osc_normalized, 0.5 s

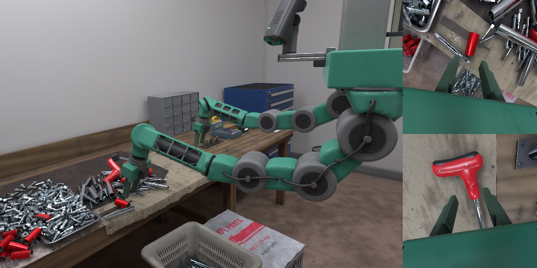R 714 -426 70, 24 -4 -97, -19 -98 0, 54. L 721 219 68, 35 -1 -94, -2 -100 0, 42. Base. Camera 116 963 531, 37 -89 -26, -93 -38 -3

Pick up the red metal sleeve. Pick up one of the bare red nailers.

[0.013, -0.033, -0.316, 0.000, -0.005, -0.013, -0.02, 0.181, -0.009, -0.299, -0.010, 0.013, -0.001, 0.20, 0.000, 0.000, 0.000]
